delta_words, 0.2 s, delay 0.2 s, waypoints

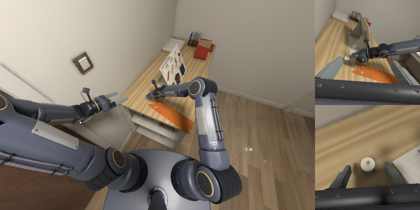R -59 696 611, -44 72 54, 77 0 63, 75. L -216 466 391, 69 24 68, 72 -35 -60, 110. Base. Camera 739, 0 82 57, 100 0 0

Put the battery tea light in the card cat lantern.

R left 12 down 20 away 16 tipaway 0 L right 1 tipaway 0
